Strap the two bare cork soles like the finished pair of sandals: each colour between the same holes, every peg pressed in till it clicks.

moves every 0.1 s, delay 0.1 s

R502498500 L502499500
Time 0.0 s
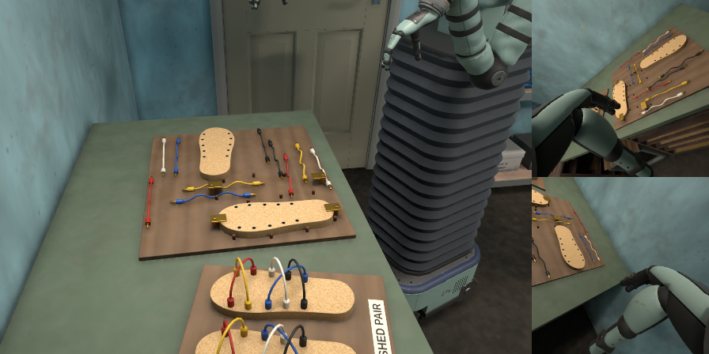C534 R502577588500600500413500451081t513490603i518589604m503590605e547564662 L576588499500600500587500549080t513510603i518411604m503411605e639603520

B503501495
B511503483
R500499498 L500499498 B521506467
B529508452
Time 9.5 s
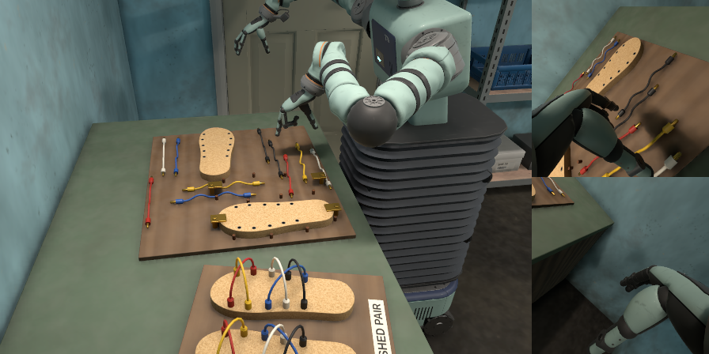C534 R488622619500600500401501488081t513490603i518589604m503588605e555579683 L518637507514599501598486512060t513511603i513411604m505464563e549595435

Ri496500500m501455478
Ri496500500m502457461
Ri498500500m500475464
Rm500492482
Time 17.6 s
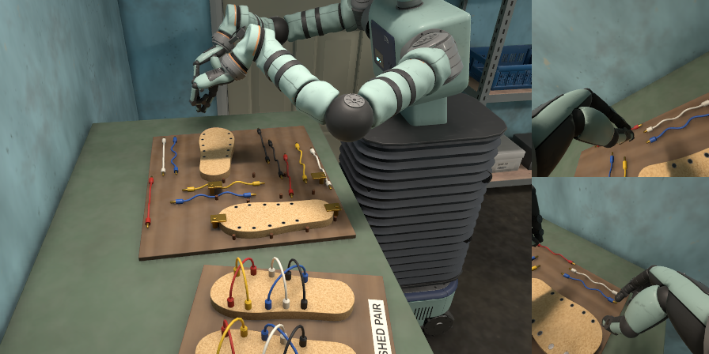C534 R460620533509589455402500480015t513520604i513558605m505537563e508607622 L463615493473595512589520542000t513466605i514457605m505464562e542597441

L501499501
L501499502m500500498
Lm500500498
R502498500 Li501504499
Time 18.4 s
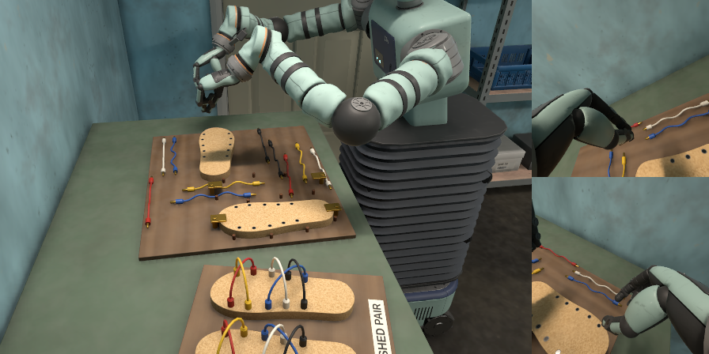C534 R460619534509589455402500480015t513520604i513558605m505537563e508606623 L463616492474596511589519542000t512468604i514458605m505464558e541597442

R499480516 L489514501488501493500t500508500i498488500
R499478519 L487517500486501492500i499491499
R499478518 L486518500485502492500
R499480515 L487519499484502492500
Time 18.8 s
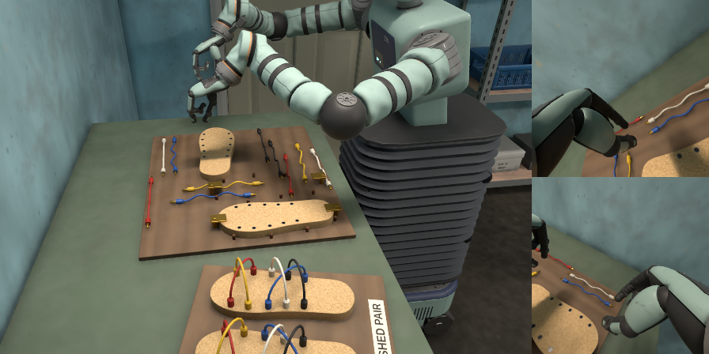C534 R459611540509589455402500480015t513520604i513558605m505537563e508601628 L457623491485599493592516537008t512476604i513447606m505463563e535598450

R500484512 L487519499484501492500
R501490508 L486519499485501493500
R501495503 L487519500485502493500
L487519499484503493500
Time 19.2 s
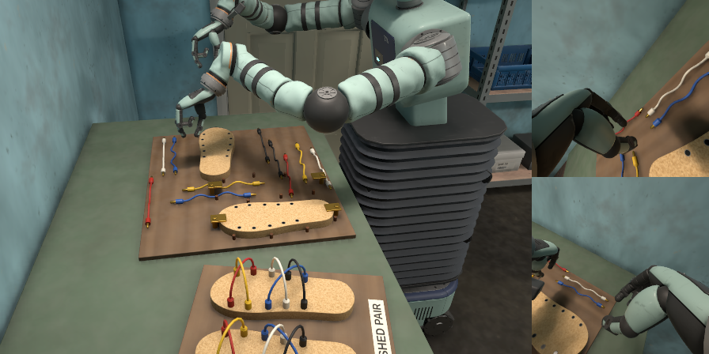C534 R459606545509589455402500480015t513520604i513558605m505537563e508599630 L452632490496596472594513532009t512476604i513445605m505463563e530599457

R501498500 L487519499484503494500
L487519499484503494500
L487519500484503494500
L489517500485502495500
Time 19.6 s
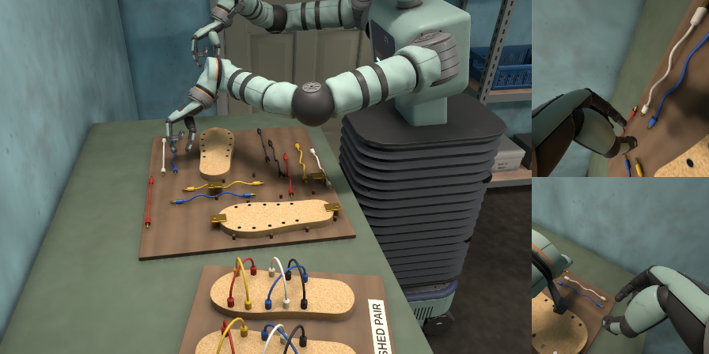C534 R459606545509589455402500480015t513520604i513558605m505537563e508598630 L445642489506585447597509524009t512476604i513445605m505463563e523601473

L492514499488502496500
L495508499492502498500
L498503499
L501500500499501500500
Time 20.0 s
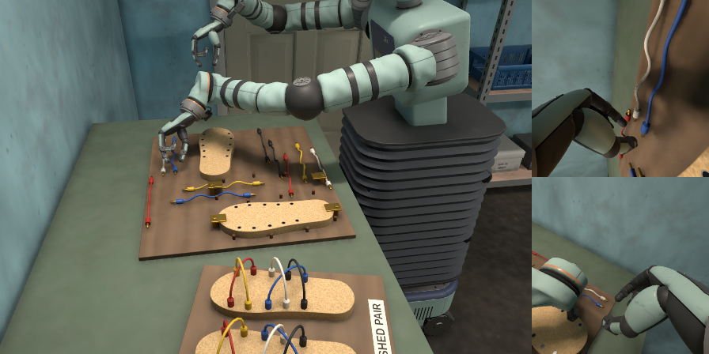C534 R459606545509589455402500480015t513520604i513558605m505537563e508598630 L441647488509574434598507521009t512476604i513445605m505463563e522603481

L502499500
hold
hold
L502502500
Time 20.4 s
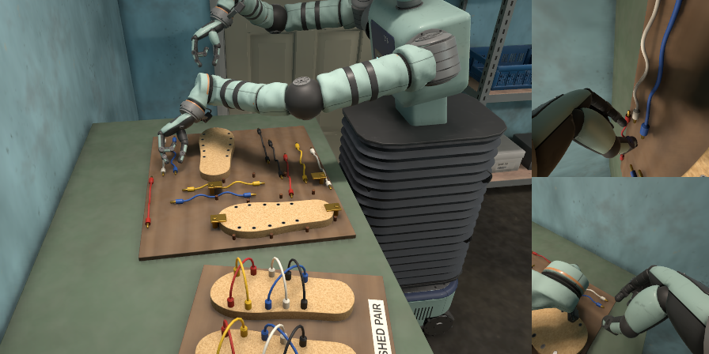C534 R459606545509589455402500480015t513520604i513558605m505537563e508598630 L441648488508574433598507520009t512476604i513445605m505463563e522603481

L502507500
L502511499
L502512499
L502510500
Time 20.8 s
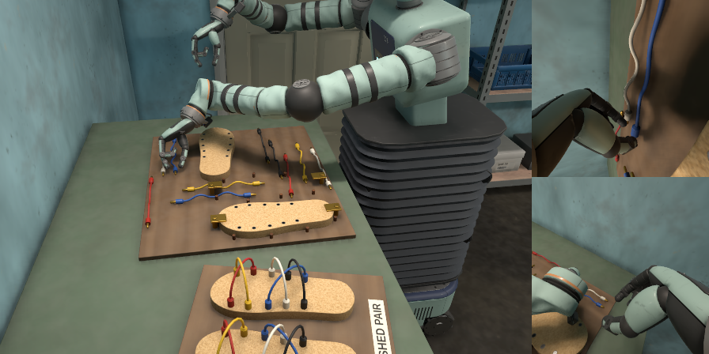C534 R459606545509589455402500480015t513520604i513558605m505537563e508598630 L441653488508574433598507520009t512476604i513445605m505463563e522605482

L502506500
L502503500t501500500
hold
L502502498t504500501
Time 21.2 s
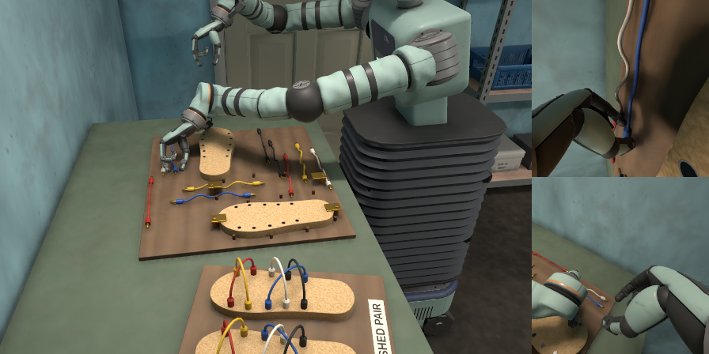C534 R459606545509589455402500480015t513520604i513558605m505537563e508598630 L441654489508574433598507520008t510476604i513445605m505463563e522606483

Lt504498501i500502500
Lt503496500i500504500
Lt503495500i500505500
Lt503495500i500506500
Lt503494500i501507500
Lt503493500i501508500
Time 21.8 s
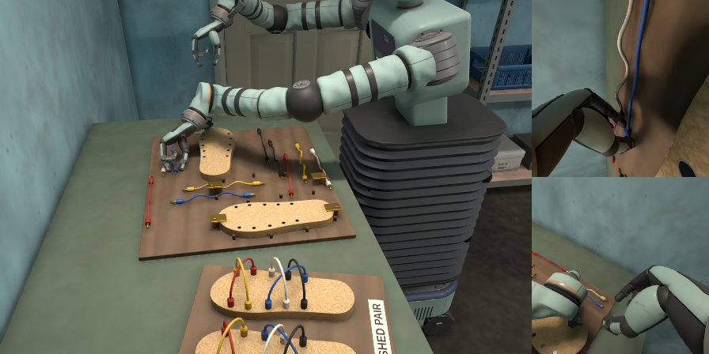C534 R459606545509589455402500480015t513520604i513558605m505537563e508598630 L441654489508574433598507520006t509474605i513447606m505463563e522606483

Lt503493500i501509499
Lt503493499i502509498
Lt503495498i502510497m500500499
Lt504490496i503515495m500500498
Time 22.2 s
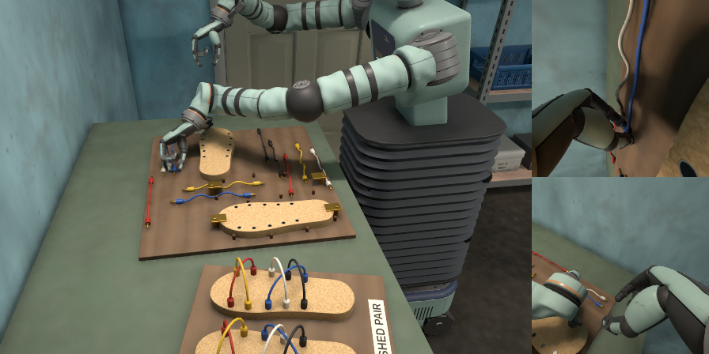C534 R459606545509589455402500480015t513520604i513558605m505537563e508598630 L441654489508574433598507520001t510470605i513450607m505463563e522606483

Lt504486495i504520493m500500497
Lt503486495m500500497
Li500519492m500500497
R499500500 Lt503488496m500500497
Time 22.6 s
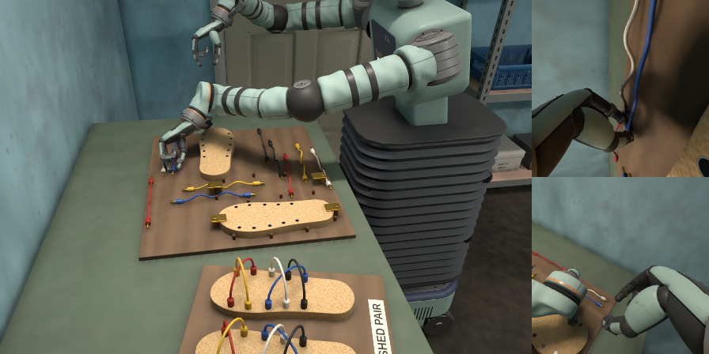C534 R459605545509589455402500480015t513520604i513558605m505537563e508598630 L441652487507573432597509521000t511466603i523452607m505463559e522605483

Li493517493
Lm500500497
hold
hold
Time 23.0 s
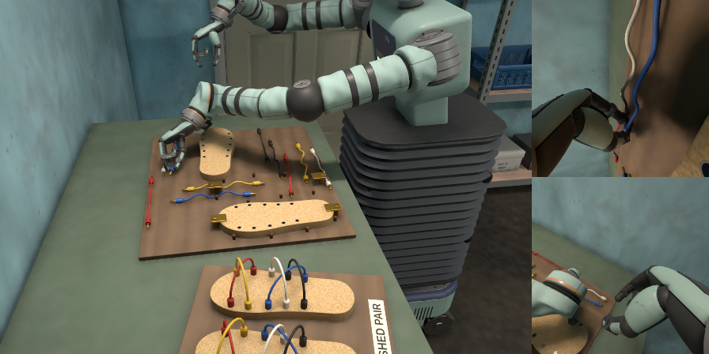C534 R459606545509589455402500480015t513520604i513558605m505537563e508599630 L441653488507574433598509520000t507466603i517451607m505463556e522606483

Li500519492m500500498
hold
hold
Li503518493m500499499
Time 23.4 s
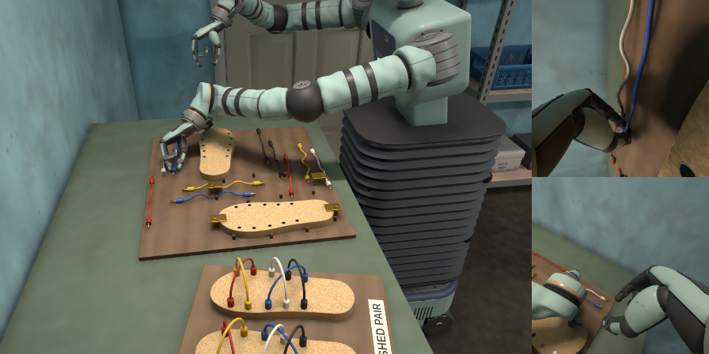C534 R459606545509589455402500480015t513520604i513558605m505537563e508598630 L441654489508574433598508520000t508469604i513452606m506463554e522606483

Lt504486495m500499499
hold
Lt502485494
hold
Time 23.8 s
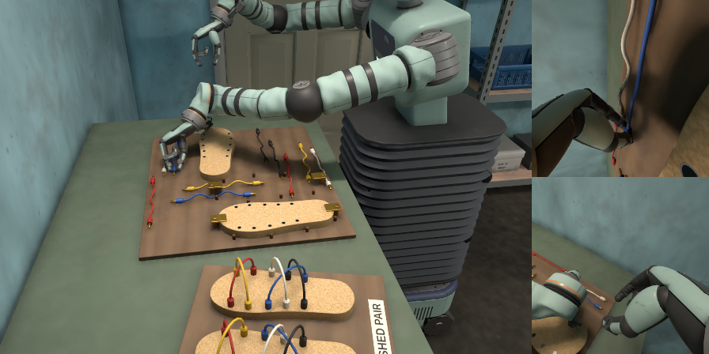C534 R459606545509589455402500480015t513520604i513558605m505537563e508598630 L441654489508574433598508520000t509469604i513452606m506462553e522606483

hold
Lt502486495
hold
hold
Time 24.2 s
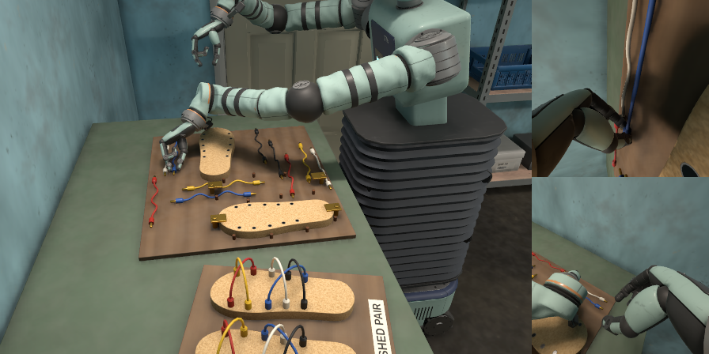C534 R459606545509589455402500480015t513520604i513558605m505537563e508598630 L441654489508574433598508520000t507469604i513452606m506462553e522606483

hold
hold
hold
hold
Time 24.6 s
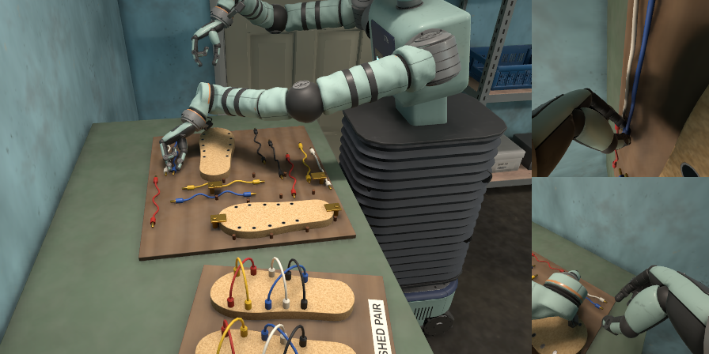C534 R459606545509589455402500480015t513520604i513558605m505537563e508598630 L441654489508574433598508520000t506469604i513452606m506462553e522606483

hold
hold
Lt503486495
hold
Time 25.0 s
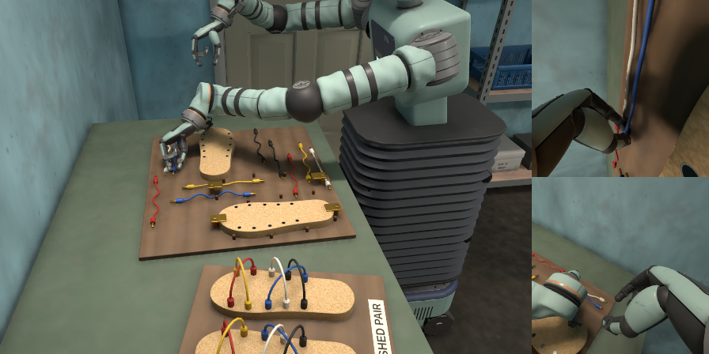C534 R459606545509589455402500480015t513520604i513558605m505537563e508598630 L441654489508574433598508520000t506469604i513452606m506462553e522606483

hold
hold
hold
hold
